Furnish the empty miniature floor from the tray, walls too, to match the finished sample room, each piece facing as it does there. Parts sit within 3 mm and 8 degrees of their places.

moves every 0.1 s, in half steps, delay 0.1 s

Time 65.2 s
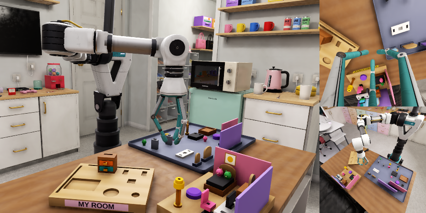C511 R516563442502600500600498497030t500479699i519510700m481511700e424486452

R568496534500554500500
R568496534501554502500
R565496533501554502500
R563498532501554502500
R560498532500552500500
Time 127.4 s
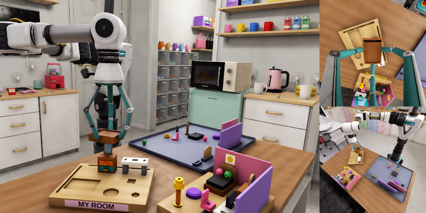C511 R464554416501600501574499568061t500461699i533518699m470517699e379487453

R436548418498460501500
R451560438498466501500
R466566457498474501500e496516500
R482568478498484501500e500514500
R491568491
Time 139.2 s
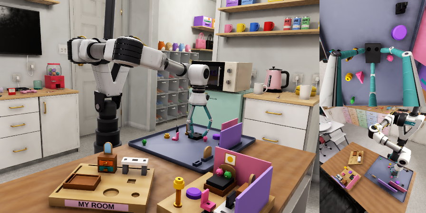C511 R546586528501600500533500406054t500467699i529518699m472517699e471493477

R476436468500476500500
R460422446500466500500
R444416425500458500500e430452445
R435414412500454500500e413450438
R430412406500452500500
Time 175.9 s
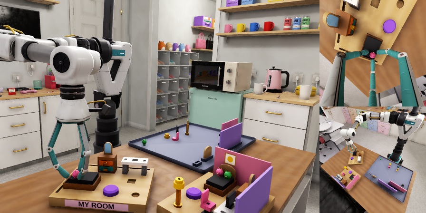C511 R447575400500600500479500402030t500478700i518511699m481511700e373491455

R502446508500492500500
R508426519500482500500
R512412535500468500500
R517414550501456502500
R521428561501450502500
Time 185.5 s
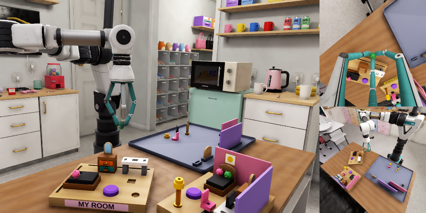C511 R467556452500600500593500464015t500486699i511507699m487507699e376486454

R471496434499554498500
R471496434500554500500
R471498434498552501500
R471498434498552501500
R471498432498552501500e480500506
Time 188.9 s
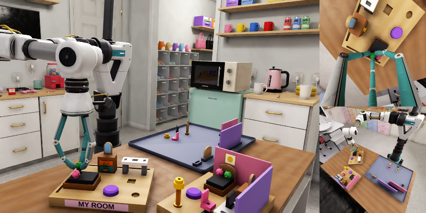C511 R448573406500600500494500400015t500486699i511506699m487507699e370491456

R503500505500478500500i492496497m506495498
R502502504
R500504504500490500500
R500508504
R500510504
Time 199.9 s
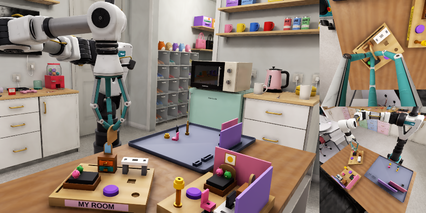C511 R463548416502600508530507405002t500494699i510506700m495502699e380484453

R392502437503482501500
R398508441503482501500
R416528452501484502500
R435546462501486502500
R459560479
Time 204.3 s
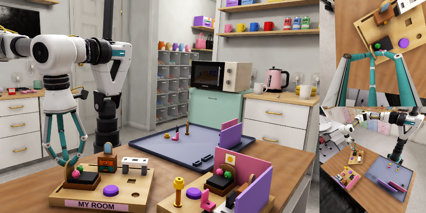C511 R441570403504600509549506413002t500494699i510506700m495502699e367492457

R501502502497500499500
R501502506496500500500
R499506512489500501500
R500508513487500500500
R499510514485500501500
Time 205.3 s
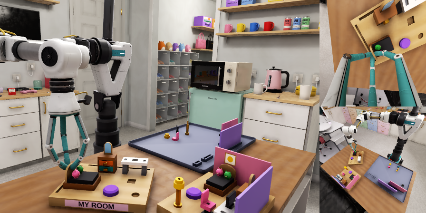C511 R441573404503600499549497413002t500494699i510506700m495501699e363493458

hold
hold
Rt500498500i503502500m498502500
Rt500498499i502501499
Rt500498499i502501499
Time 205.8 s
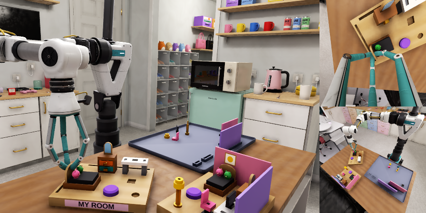C511 R441573404504600498549497413005t500493699i511507700m494502699e363493459

Rt500497500i503502500m498502500
Rt500496501i502501501
Rt500495501m498502500
Rt500496500i501500500m498502499
Rt500496500m498502499
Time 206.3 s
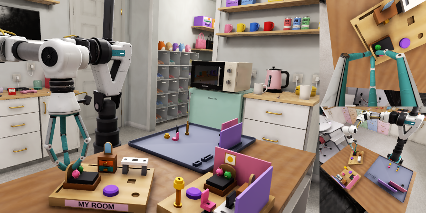C511 R441573404504600498549497413013t500487699i514509700m491505699e363493459

Rt500496500m497502500
Rm496502501
Rm495502501
hold
Rm498501500
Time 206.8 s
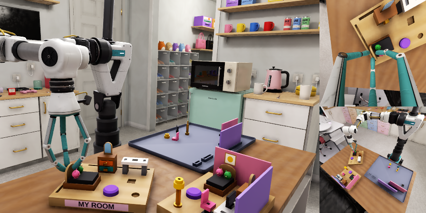C511 R441573404504600498549497413020t500483699i515509699m486508699e363493459

Rm499501500
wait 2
R500494504
R500490504
R499486503
R499482503
R499480503
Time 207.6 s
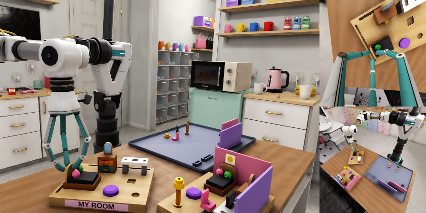C511 R441572404504600498549497413022t500483699i515509699m485509700e363493459

R500478504
R505474509500498500500
R514458526500492500500
R525440548500484500500
R543432577501478502500
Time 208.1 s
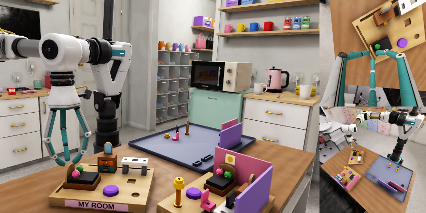C511 R442567406504600499551497414022t500483699i515509699m485509700e363492459

R555436600499476503500e511482494
R566454616499474503500
R571472625501472502500
R570486628501472502500
R571494630503472501500
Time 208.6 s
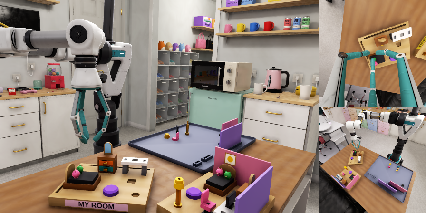C511 R454557425503600499564497424022t500483699i515509699m485509700e366489457

R571498630500472500500e542492485
R573498629502474499500e548488484
R573496629500474500500e559484482
R571496630501472502500
R572498631501472502500
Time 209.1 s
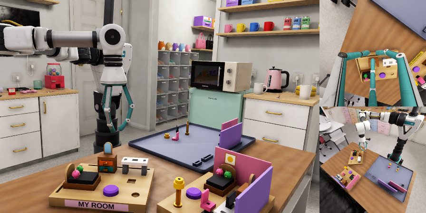C511 R468557450502600499577497437022t500483699i515509699m485509700e377487454

R572498631503472501500
R573498629502472499500
R573498629502472499500e598484489
R571498630500472500500
R571498630500474500500
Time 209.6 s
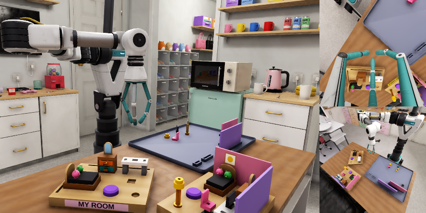C511 R483557474502600500588498453022t500483699i515509699m485509700e396484450

R571498630500474500500
R573498629500472500500
R571498630501472502500e629486517
R573498629501472502500e628486523
R571498630500472500500e631484534
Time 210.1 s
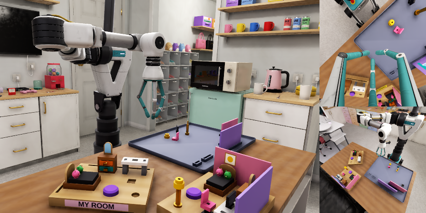C511 R499557501501600500596499471022t500483699i515509699m485509700e422481452

R571498630500472500500
R572498631500474500500
R572498631502472499500
R572498631502472499500
R570500628500472500500
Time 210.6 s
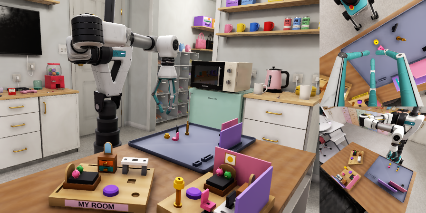C511 R512557524500600500599500488022t500483699i515509699m485509700e449479462

R567514621500474500500e612508574
R560532609500474500500e599518572
R548554586500478500500e575530555
R533568562500482500500
R520572537
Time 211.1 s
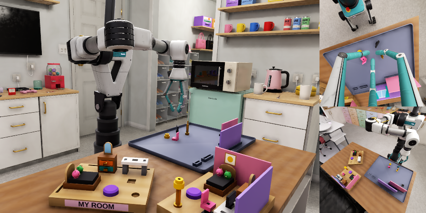C511 R524562545500600499600501505022t500483699i515509699m485509700e468483475

R509570520
R503558510
R500544504
R499528503
R499516503
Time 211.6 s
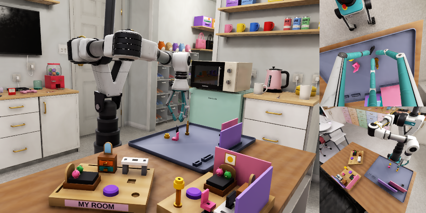C511 R526575548500600499600500508022t500483699i515509699m485509700e470489477

hold
R499502503
hold
hold
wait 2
R499504503t500497500i503502500m498501500
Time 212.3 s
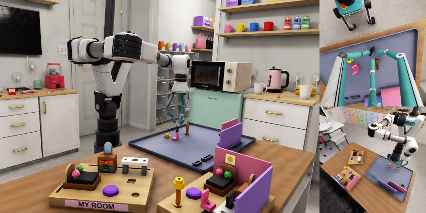C511 R526576548500600499600500508022t500483699i515509699m485509700e470490477

R499510503502500499500t500496500i504502500m497502500
R499524503
R499532503
R499532503
R501524502
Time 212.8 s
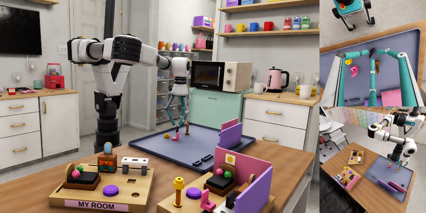C511 R526581548500600500600500508029t500479699i518511700m482511700e470493476

hold
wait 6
R499500503
hold
hold
Rt500504500i496498500m504497500
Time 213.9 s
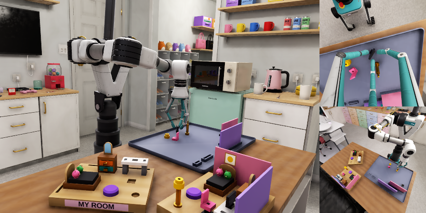C511 R526583548500600500600500508030t500479699i519511700m482511700e470494476

hold
Rt500504500i496498500m504497500
Rt500504500i496497500m505498500
Rt500504500i496497500m505498500
Rt500504500i496497500m505498500
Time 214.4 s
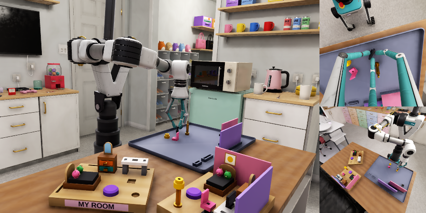C511 R526583548500600500600500508015t500486699i512507700m489507700e470495476

Rt500504500i495498500m504497500
Rt500504500i495498500m504497500
Rt500501500i495498500m504497500
Rt500499500i495497500m500499500
Ri495496500
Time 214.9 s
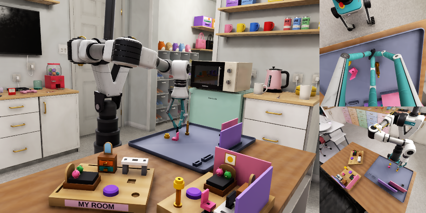C511 R526583548500600500600500508006t500487700i506504700m493504700e470494476

Rt500504499i498498499m504497498
Rt500508497i493495496m510494496
Rt500510497i491494495m512493495
R499496503
R501490502i491494495
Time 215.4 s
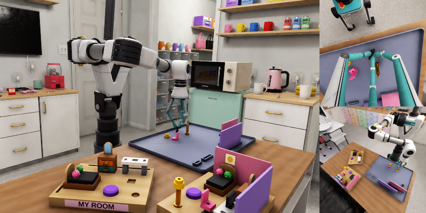C511 R526583548500600500600500508002t500489699i504503699m495503699e470494476

R497474495500504500500
R496456484500512500500i492494496
R487438462500522500500e467460472
R479428434500532500500e445452457
R472422409500540500500
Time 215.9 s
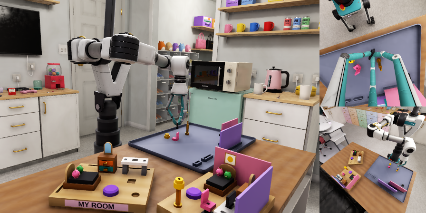C511 R525575543500600500600500499002t500489699i504503699m495503699e466489473

R465422392500544500500
R462428382498546501500
R461440380498546501500
R461458380498546501500
R460476378499546503500e399488452
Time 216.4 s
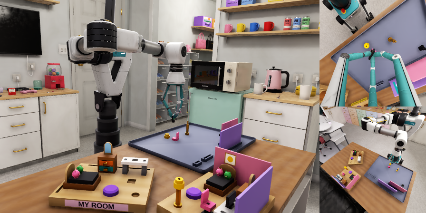C511 R517562520501600500595499469002t500489699i504503699m495503699e447482461

R462488377500546500500e397494455
R462494377498546501500
R460498378498546501500
R460498378498546501500
R460498378498548501500
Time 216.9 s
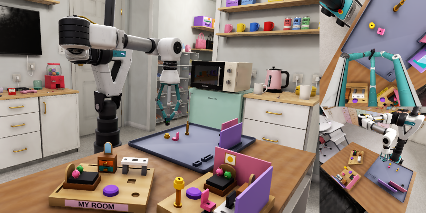C511 R510561496500600500581500441002t500489699i504503699m495503699e428482454

R460498378498548501500
R462498377498548501500e419508484
R462498377498546501500e421504488
R461498376498546501500e427504491
R460496378498546501500e433508493
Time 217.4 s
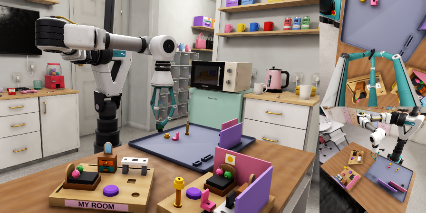C511 R502561471500600500558500419002t500489699i504503699m495503699e413483451

R460498378498546501500e441508495
R460498378499546498500e446508497
R461498376497546499500e452504499
R459496377497546499500
R460496378498546501500
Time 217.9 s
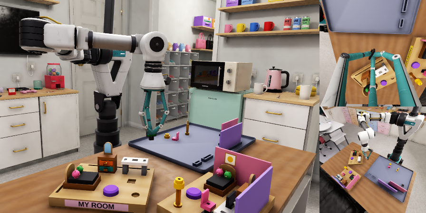C511 R494561447500600500530500405002t500489699i504503699m495503699e402484450

R461498380500546500500
R464498390500546500500
R470498405497542499500
R476496429497536499500
R485498454498526501500
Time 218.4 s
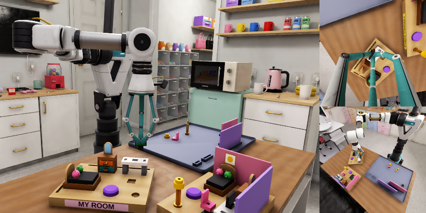C511 R487561426500600500501500400002t500489699i504503699m495503699e398486450

R491502475
R497512490t501509497i493495497m509494496
R499518498
R499520503e500504500
R499516503i491494496m510493496
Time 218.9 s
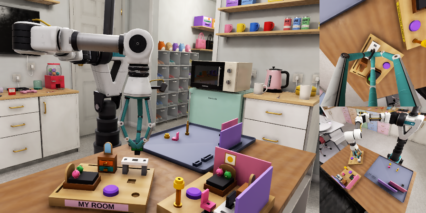C511 R486564422500600500495500400002t500489699i504504699m495504699e398487450

R499510503499500498500
R500506504
hold
hold
hold
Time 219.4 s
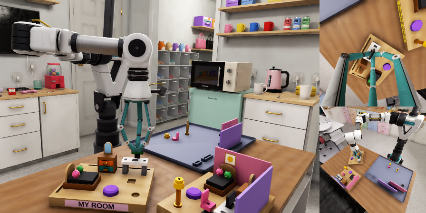C511 R486565422500600499495500400002t500489699i504504699m495504699e398487450

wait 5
R499496503
hold
hold
R496496502500502500500
R494498501
R491500500
R489502501500502500500
R492502502
R495504503
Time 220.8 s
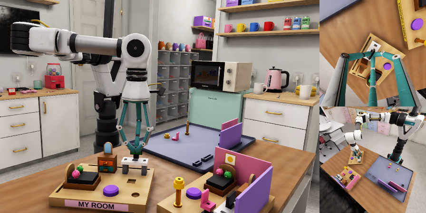C511 R485566422500600500493500400002t500489699i504504699m495504699e396487450

R496506502
R499508503
R499508503
R501506502
R501504502
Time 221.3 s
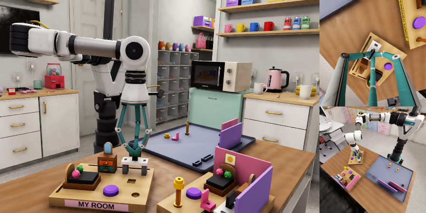C511 R484568422500600500493500400002t500489699i504504699m495504699e396488450

hold
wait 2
Rt500506498i493495497m507495497
Rt500502499i498498499m503498499
Rt500499500i501500500m499500500
Rt500499500i501501500m499501500
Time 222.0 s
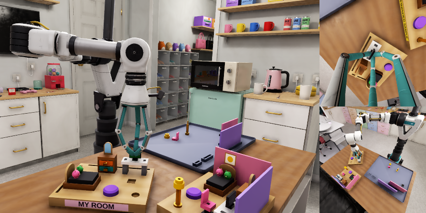C511 R485568422500600500493500400003t500488699i505504699m495504699e396488450

Rt500499500i502501500m498501500
Rt500498500i502501500m498501500
Rt500494500i507503500m493503500
Rt500492500i510505500m490505500
Rt500495500
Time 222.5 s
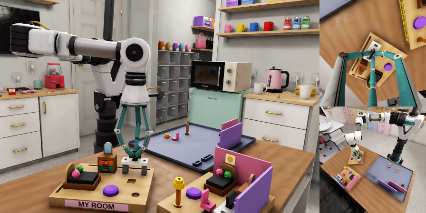C511 R485568422500600500493500400019t500481699i512507699m488507699e396488450

Rt500499500
R499496503
R499490503
R500482504
R506468511
R513460520500498500500
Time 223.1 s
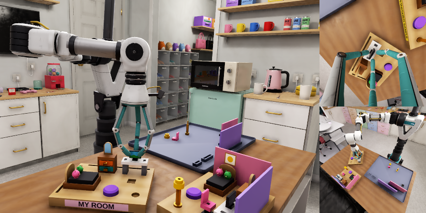C511 R485567422500600500493500400026t500480699i517510699m483510699e396487450

R532464544500494500500
R550476569500490500500e540488499
R570486594500486500500e556490499
R582492608500486500500e571490501
R590494618500486500500e579492503
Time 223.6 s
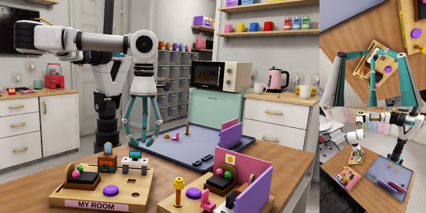C511 R493562432500600500498500400026t500480699i517510699m483510699e404485450

R592496621500486500500e582494506
R593498623500486500500e589496509
R593498623500486500500e593496514
R594498622500486500500e596494519
R594496622500486500500
